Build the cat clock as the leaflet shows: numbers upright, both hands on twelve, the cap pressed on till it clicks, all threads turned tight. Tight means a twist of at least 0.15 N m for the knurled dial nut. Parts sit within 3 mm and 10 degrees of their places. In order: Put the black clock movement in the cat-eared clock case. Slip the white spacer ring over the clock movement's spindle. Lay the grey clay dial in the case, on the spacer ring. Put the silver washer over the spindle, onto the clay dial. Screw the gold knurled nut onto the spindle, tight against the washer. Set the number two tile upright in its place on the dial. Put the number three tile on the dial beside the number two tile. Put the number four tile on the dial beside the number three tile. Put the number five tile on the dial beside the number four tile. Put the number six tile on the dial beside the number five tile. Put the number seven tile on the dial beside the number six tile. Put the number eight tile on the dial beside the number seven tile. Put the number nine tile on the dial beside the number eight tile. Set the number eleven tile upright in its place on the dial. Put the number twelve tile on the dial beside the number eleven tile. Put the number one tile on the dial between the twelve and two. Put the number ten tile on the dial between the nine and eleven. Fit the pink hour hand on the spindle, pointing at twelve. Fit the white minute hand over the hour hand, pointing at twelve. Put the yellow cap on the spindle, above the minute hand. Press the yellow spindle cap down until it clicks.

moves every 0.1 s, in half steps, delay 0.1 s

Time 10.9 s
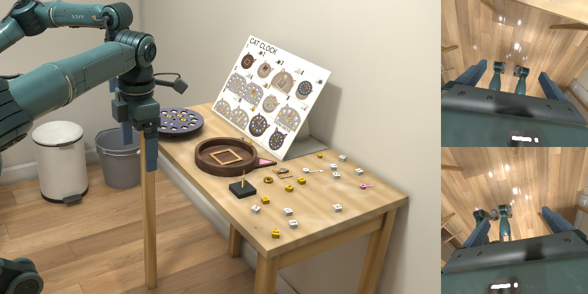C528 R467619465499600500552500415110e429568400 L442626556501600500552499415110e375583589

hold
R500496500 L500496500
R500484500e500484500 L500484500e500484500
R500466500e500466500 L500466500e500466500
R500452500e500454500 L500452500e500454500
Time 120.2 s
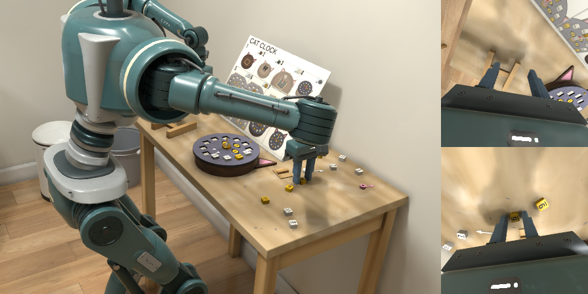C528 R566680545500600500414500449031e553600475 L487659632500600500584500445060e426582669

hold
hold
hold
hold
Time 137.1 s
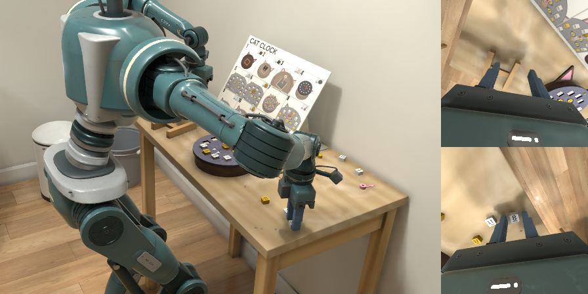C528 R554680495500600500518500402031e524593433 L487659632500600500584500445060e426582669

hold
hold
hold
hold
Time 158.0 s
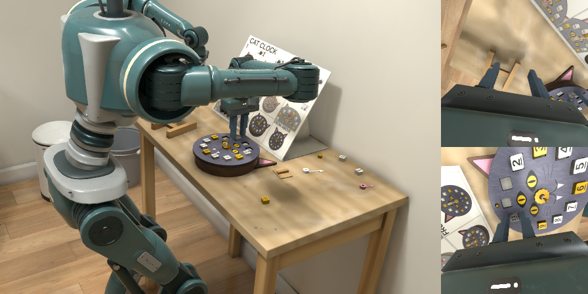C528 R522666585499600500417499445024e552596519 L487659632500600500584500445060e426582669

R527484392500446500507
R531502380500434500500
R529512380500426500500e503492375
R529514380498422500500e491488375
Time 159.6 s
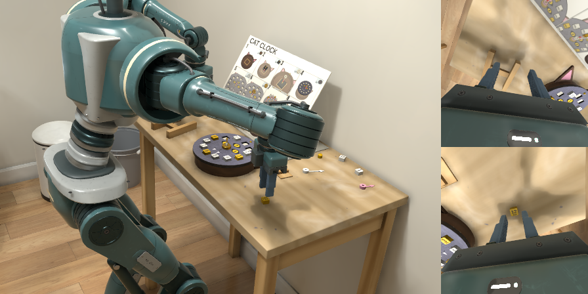C528 R539673519500600500531500405031e540593448 L487659632500600500584500445060e426582669

hold
hold
R500518502500498500500
R500536502500496500500
R500538500e511502516
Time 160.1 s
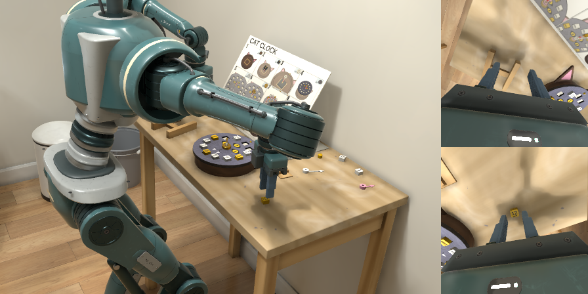C528 R539675520500600500532500405031e540593448 L487659632500600500584500445060e426582669

R500528500e509500513
R500514500e503502505
hold
hold
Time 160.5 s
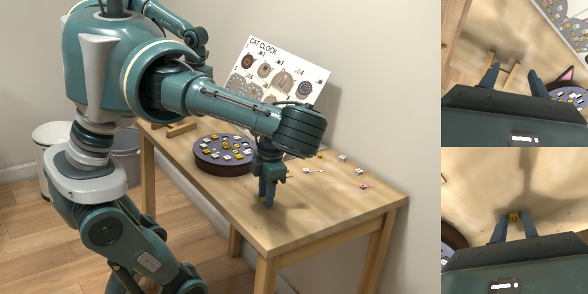C528 R539680520500600500533500406031e542594451 L487659632500600500584500445060e426582669

R500500500500500500479
hold
hold
hold
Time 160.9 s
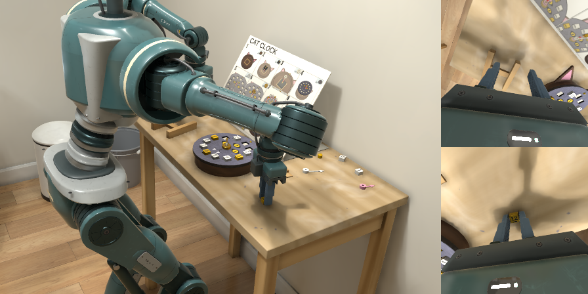C528 R539680520500600500533500406018e542594451 L487659632500600500584500445060e426582669

hold
hold
R500500500500500500493
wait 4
R499482506
R498462519500498500500
R491452549500496500500
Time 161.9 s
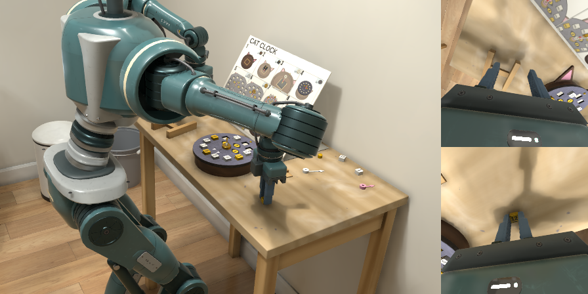C528 R539679520500600500533500406017e542594451 L487659632500600500584500445060e426582669

R487452578500492500500
R483462599500490500500
R481470610500488500500
R480476612500488500500
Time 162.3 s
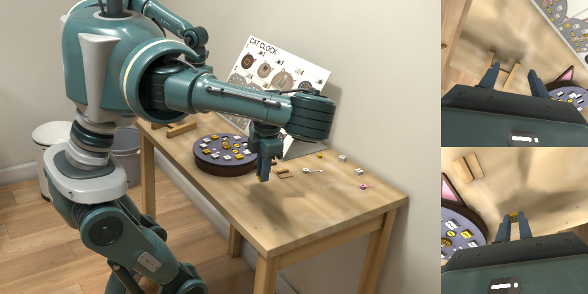C528 R536669534500600500538500407017e549591464 L487659632500600500584500445060e426582669

R480478612500486500500e529488623
R480480612500486500500e518486621
R480480614502488500500
R479486610502490500500
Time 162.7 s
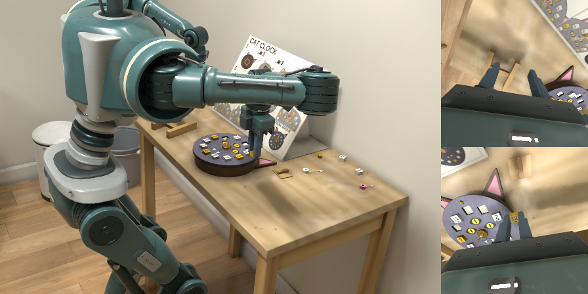C528 R532665558500600499546499411017e556589490 L487659632500600500584500445060e426582669

R482490602502490500500
R487500576
R491510547500496500500
R498510521
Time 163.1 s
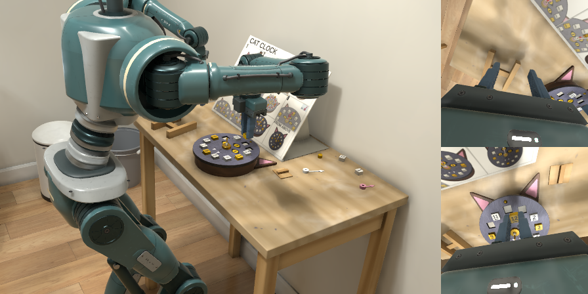C528 R528663579500600500552500415017e554589510 L487659632500600500584500445060e426582669

hold
hold
hold
hold
R500500500
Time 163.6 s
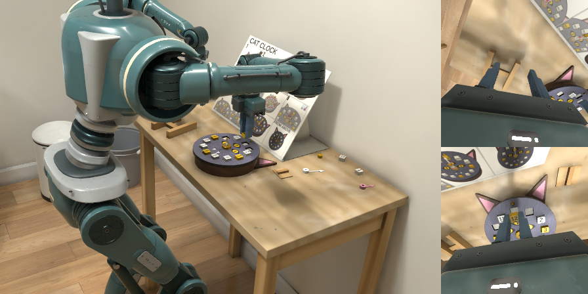C528 R527664581500600500553500415017e554590513 L487659632500600500584500445060e426582669

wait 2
R500512500
R502524500
R502528500
R500524500
R500516500
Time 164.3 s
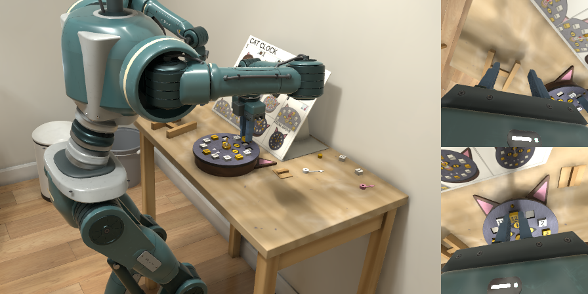C528 R528668581500600500553500415017e554592513 L487659632500600500584500445060e426582669

R500510500
R500506500
hold
hold
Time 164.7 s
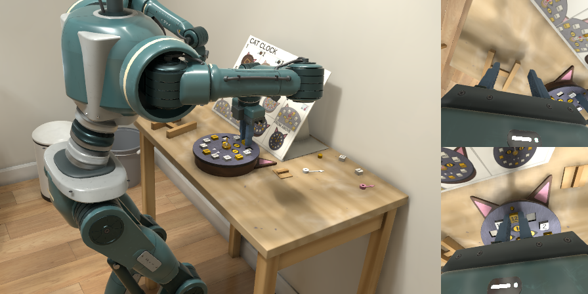C528 R528670581500600500553500415017e553594514 L487659632500600500584500445060e426582669

hold
hold
R500500500500500500510
R500500500500500500507
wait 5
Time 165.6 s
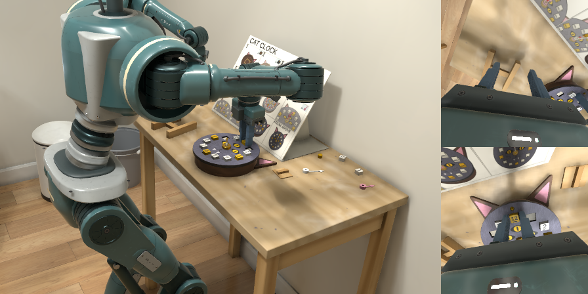C528 R528670581500600500553500415024e553594514 L487659632500600500584500445060e426582669

hold
R500486500
R500462500
R522454487502500500500
R562468465502502498500
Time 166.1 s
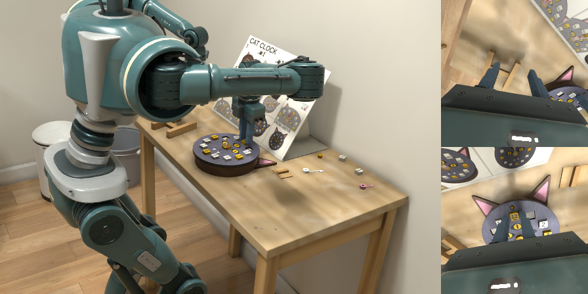C528 R528667581500600500553500415024e554592513 L487659632500600500584500445060e426582669

R597490444504504497507e511484420
R612506439503504495500
R617514442503504493500
R623516451503504493500
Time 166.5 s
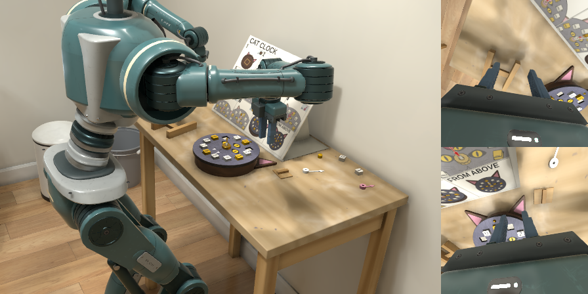C528 R545664572502600502551500414031e556589499 L487659632500600500584500445060e426583669

R626520458505504493500
R628518468505506493500
R630518478504506491500
R632516486502506491500
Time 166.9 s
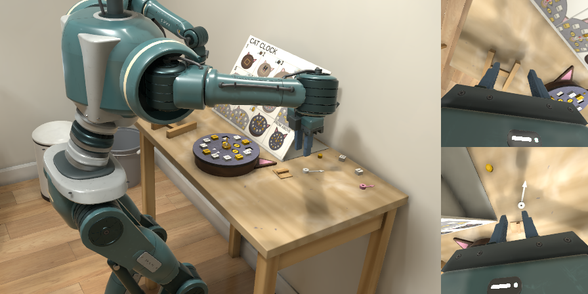C528 R571668563507600505548501412031e555591489 L487659632500600500584500445060e426583669

R631516490502504491500
R627516495503504493500
R610514498503504495500
R582510502503502495500
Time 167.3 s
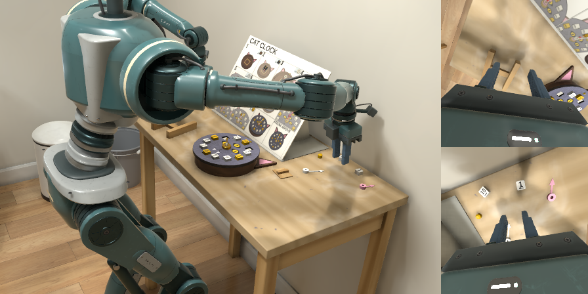C528 R599671560512599506545500411031e556596494 L487659632500600500584500445060e426583669

R547506503
R519502504
hold
hold
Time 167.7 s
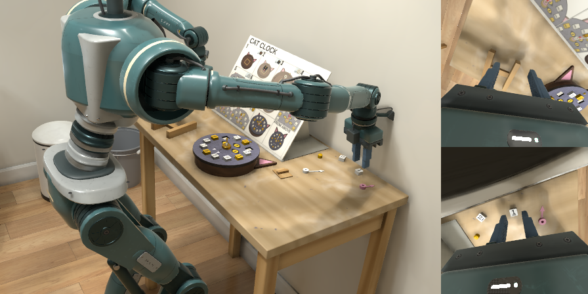C528 R611673560514599507544500410031e555599501 L487659632500600500584500445060e426583669

hold
hold
hold
hold
R502518502
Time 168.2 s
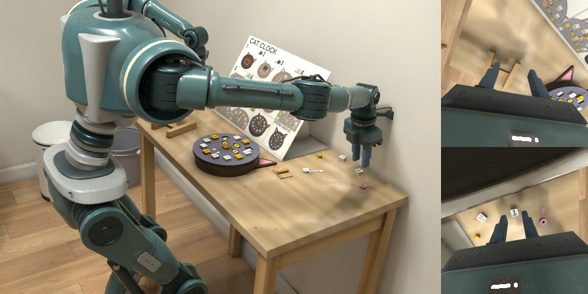C528 R610673561514599507544500410031e555599502 L487659632500600500584500445060e426583669

R505536503500498500500
R503540504
R504528501
R502514502
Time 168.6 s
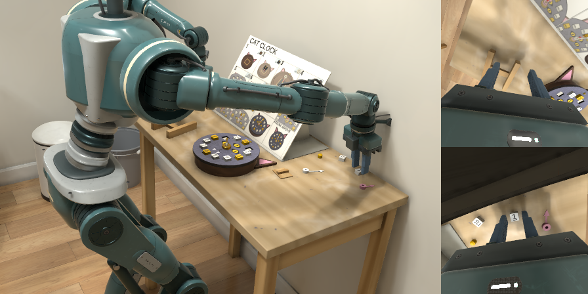C528 R611679561514599507545500411031e554602504 L487659632500600500584500445060e426583669

hold
hold
R500500500500500500479
hold
hold
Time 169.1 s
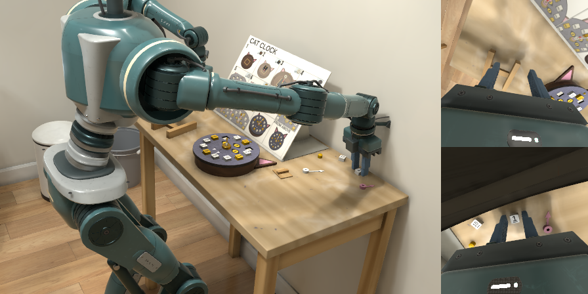C528 R611680561514599507545500411026e554603505 L487659632500600500584500445060e426583669

hold
hold
hold
R500500500500500500493
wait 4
R487484498
R467470497e509468464
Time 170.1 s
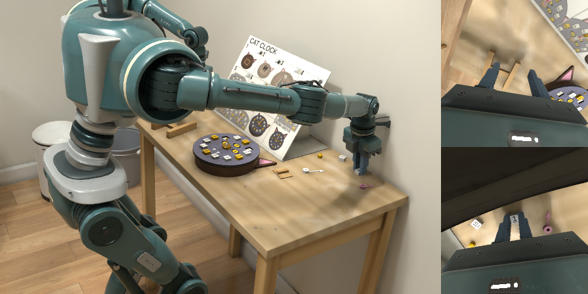C528 R611680561514599507545500411017e554603505 L487659632500600500584500445060e426583669

R435466491500498500500
R404472489
R385478488498496502500
R378480492498496502500
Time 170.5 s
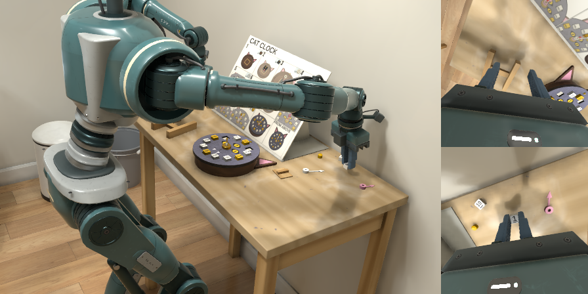C528 R599674560515599508546500411017e556596493 L487659632500600500584500445060e426582669

R378484500498496500500
R378484510500496500500
R380484520500496502500
R379484528498496502500
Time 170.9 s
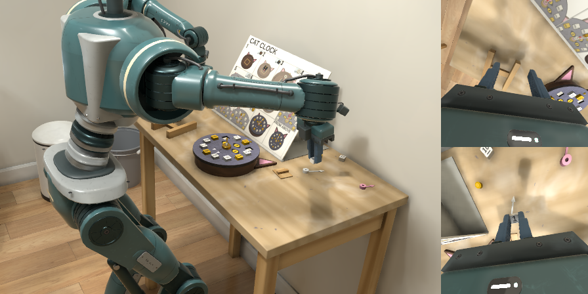C528 R574670560514599508549500413017e555592484 L487659632500600500584500445060e426582669

R383484536498496500500e505486536
R386484539500496500500e504488550
R390484541500496502500e502494561
R396486539e500498563
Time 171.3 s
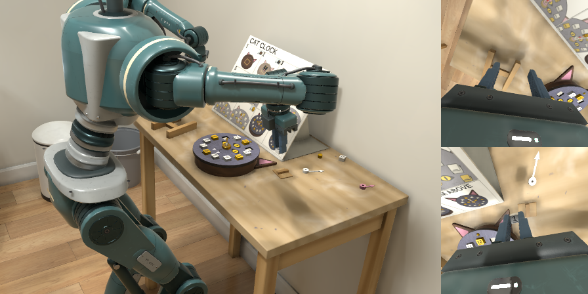C528 R549666566514599508551500414017e556589491 L487659632500600500584500445060e426582669

R421488534500498500500
R447492523500498500500
R474496511
R491498504
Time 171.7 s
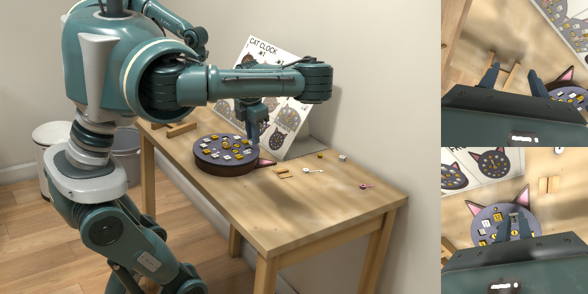C528 R532664573514599508552500415017e555589502 L487659632500600500584500445060e426582669

hold
hold
hold
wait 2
R502514500498500500500
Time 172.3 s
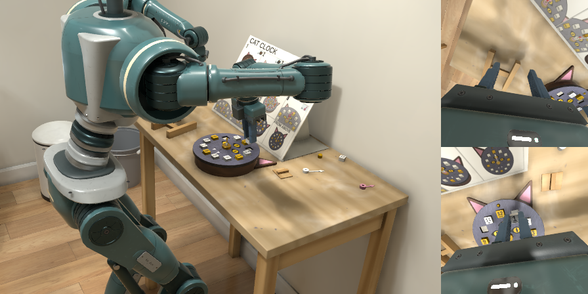C528 R530663573513599508553500415017e555589503 L487659632500600500584500445060e426582669

R502526500496502501500
R500528500
R498520500
R500514500
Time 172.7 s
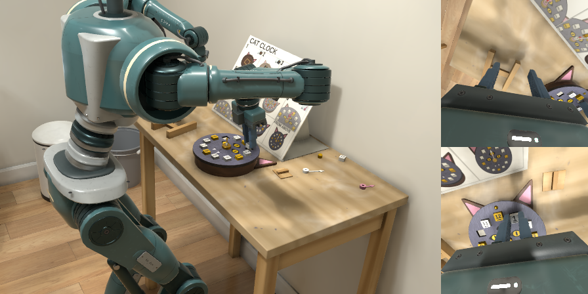C528 R531668573513599506552499414017e555591504 L487659632500600500584500445060e426582669

R500512500
hold
R500502500
hold
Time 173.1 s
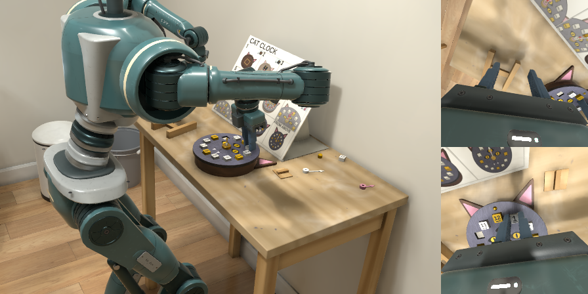C528 R530670573513599507552499415017e555593505 L487659632500600500584500445060e426582669

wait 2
R500500500498500500510
R500500500498500500507
R500500500500500500500
hold
R502488500500504502500
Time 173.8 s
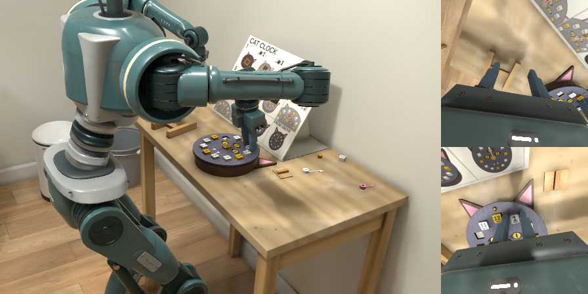C528 R531670573513599506552498415024e555592505 L487659632500600500584500445060e426582669

R504464499499510504500
R521450492497528507500
R545452483495552513500
R565470477496570519500
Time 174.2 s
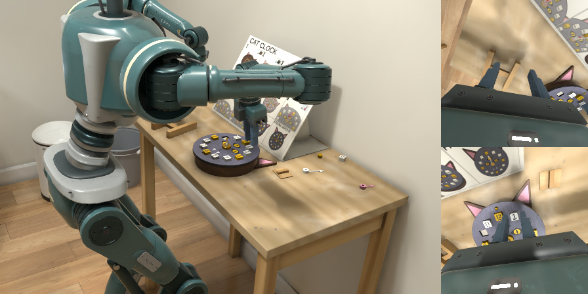C528 R532664573511599504544499410024e555590503 L487659632500600500584500445060e426582669

R569492476498576521500
R565508479500576522507
R560514484502576522500e501512465
R557514491506576521500
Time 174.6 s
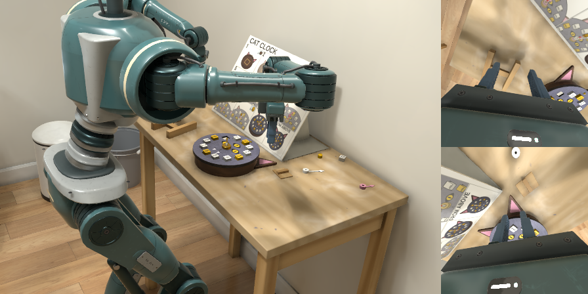C528 R546661568496600500492499400029e556591494 L487659632500600500584500445060e426582669

R559514498510576518500
R558514503512576518500
R558514507513576516500
R561514510517576515500
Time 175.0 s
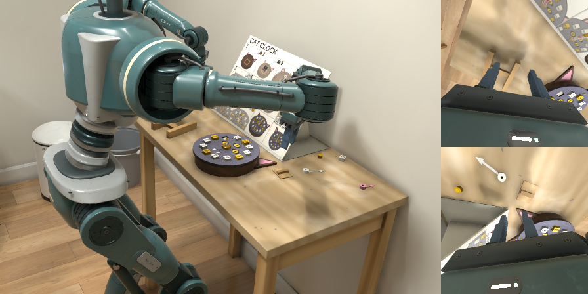C528 R558664567484598511440499420031e555594488 L487659632500600500584500445060e426582669

R562514514519576513500
R564514516520578508500
R567514517520576506500
R571512518521576504500e497506486
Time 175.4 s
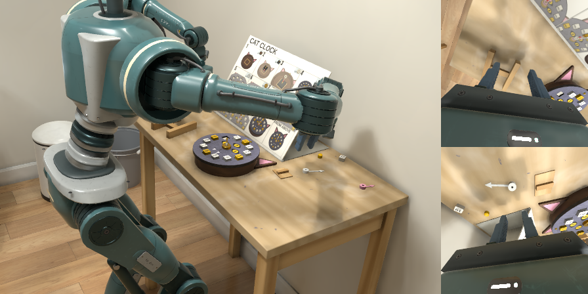C528 R571667570487594532407499464031e554599483 L487659632500600500584500445060e426582669

R575514520522578500500
R582514522522576496500
R586516523521574494500
R582516522517564494500
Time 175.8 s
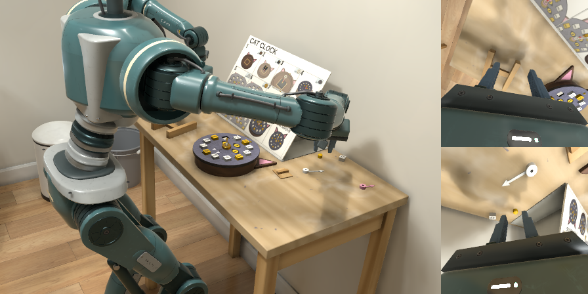C528 R587670574509588547402500519031e554600481 L487659632500600500584500445060e426583669

R565514518513546495500
R543510512507528495500
R520504506504514497500
hold
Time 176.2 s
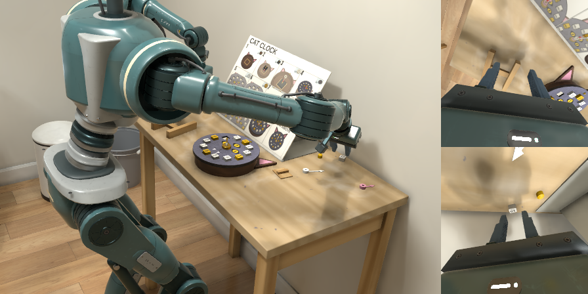C528 R601673578529582549415500552031e554603486 L487659632500600500584500445060e426583669

hold
R500500500
hold
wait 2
R506516509
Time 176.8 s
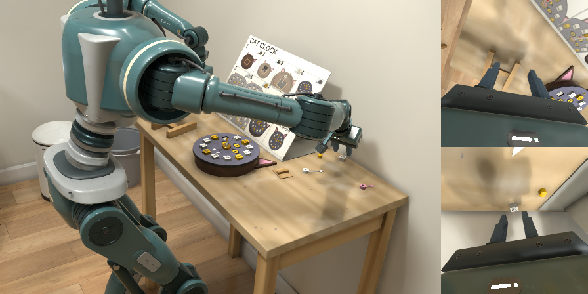C528 R601673578531582549416500554031e554603487 L487659632500600500584500445060e426583669

R511528516500498498500
R512532518
R509522515
R505512507
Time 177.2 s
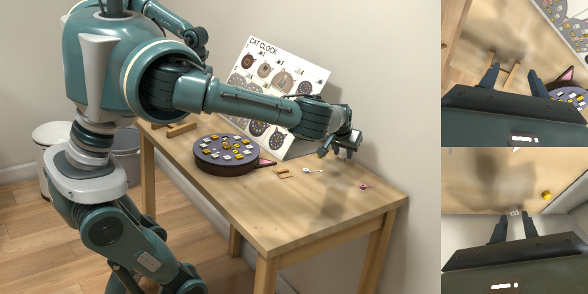C528 R603678581531582549415500553031e554606491 L487659632500600500584500445060e426583669

hold
hold
R498500500500500500479
R500500500
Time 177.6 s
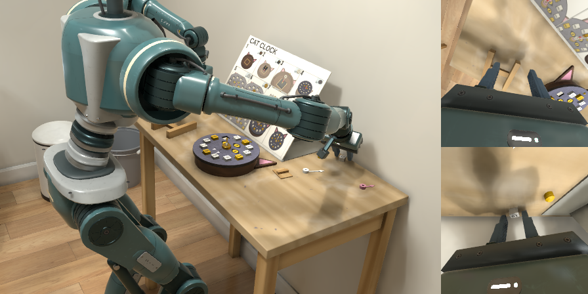C528 R604679582531582549415500553031e554607493 L487659632500600500584500445060e426583669

hold
hold
hold
hold
R500500500500500500493
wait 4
R487484495
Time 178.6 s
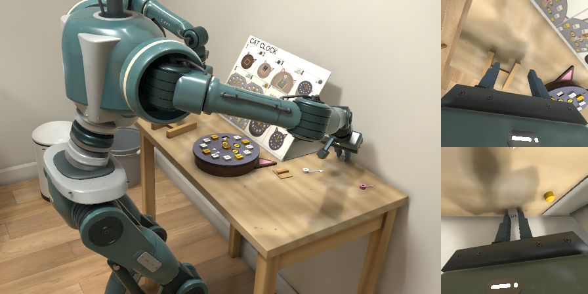C528 R604679582531582549415500553017e554607493 L487659632500600500584500445060e426583669

R467470488500502500500
R436464476498508500500
R407472466498512502500
R390478459500514502500
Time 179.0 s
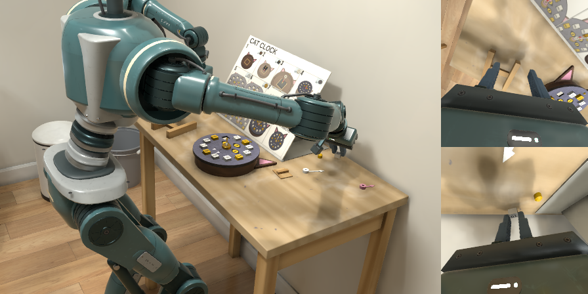C528 R597674579532582548417501555017e554603486 L487659632500600500584500445060e426583669

R383482458500516500500e488492441
R381484467498518500500
R379484477498518502500
R376484490498520502500
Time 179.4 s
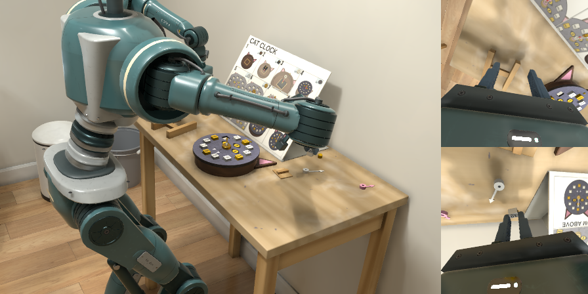C528 R573669571537582544423500564017e552602475 L487659632500600500584500445060e426582669

R377482506500520500500
R380482524500520500500e512522579
R384482540498520500500
R390484553498518500500
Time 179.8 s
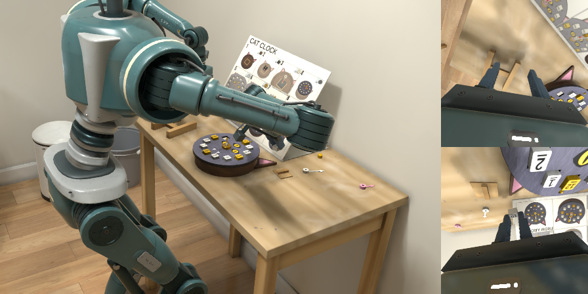C528 R548665572543582539433500575017e553606482 L487659632500600500584500445060e426582669

R394484560498518500500
R398486563500516500500e476524644
R404492560500512500500e469496639
R427504545500508500500e473478608
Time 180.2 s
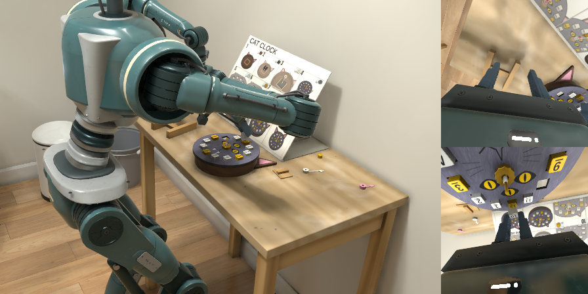C528 R525661583547582532444500583017e551612511 L487659632500600500584500445060e426582669

R455512529500506500500e479480569
R478510515e488490533
hold
hold
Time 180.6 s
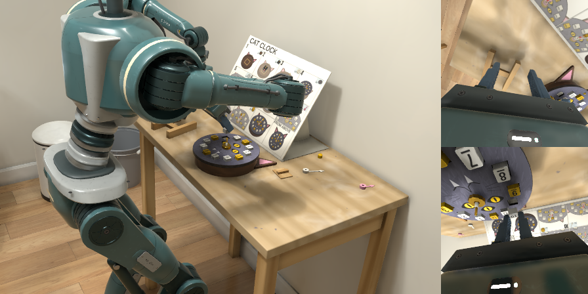C528 R514663590549582530448500585017e546609528 L487659632500600500584500445060e426582669

hold
hold
hold
hold
R500516500502500502500
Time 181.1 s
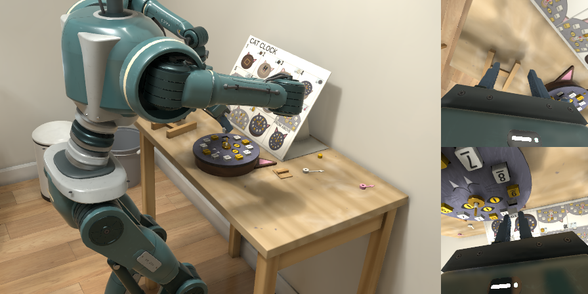C528 R514663590549582530447500585017e546609528 L487659632500600500584500445060e426582669

R500532500504502501500
R500532500
R500520500
R500508502
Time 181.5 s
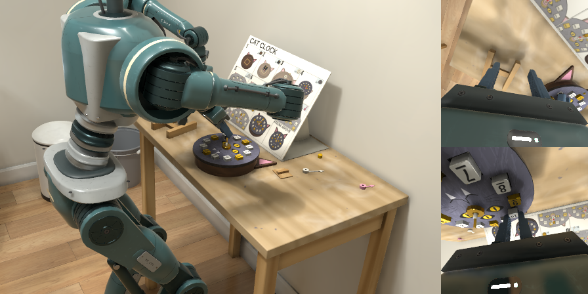C528 R514668591549582531448498586017e546612527 L487659632500600500584500445060e426582669

hold
hold
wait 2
R500500500500500500510
R500500500500500500507
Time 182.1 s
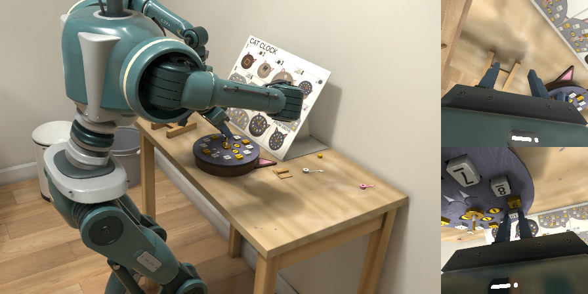C528 R514668591549582531448498586017e546612527 L487659632500600500584500445060e426582669

hold
hold
R502490498500498500500
R507470496500494502500
